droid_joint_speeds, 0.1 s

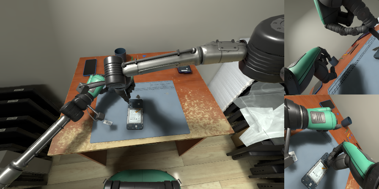R joints 100 11 -104 103 59 -80 78, 441 67 847, -12 -22 -97, 95 25 -17, 0, tips 15 36 125, 21 47 122, 4 51 123, -9 33 67, -19 34 62. L joints 4 39 -20 109 -20 -3 45, 555 162 822, 74 -24 -63, -53 37 -76, 11, tips 17 -29 106, 18 -65 108, 7 -44 74, -10 -40 66, -21 -39 60. Torso joints 218. Base. Head 0 44. Camera 148 0 1259, 60 0 -80, 0 -100 0

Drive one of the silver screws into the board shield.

[-0.02, -0.05, 0.02, -0.07, 0.02, -0.11, 0.17, 1.00, 0.000, 0.000, 0.000, 0.000, 0.000, 0.000, 0.000, 0.000, 0.000, 0.000, 0.000, 0.000, 0.000, 0.000, 0.000, 0.00, 0.00, 0.00, 0.00, 0.00, 0.00, 0.00, 0.88, 0.000, 0.000, 0.000, 0.000, 0.000, 0.000, 0.000, 0.000, 0.000, 0.000, 0.000, 0.000, 0.000, 0.000, 0.000, 0.000, 0.000, 0.000, 0.00, 0.00, 0.00]
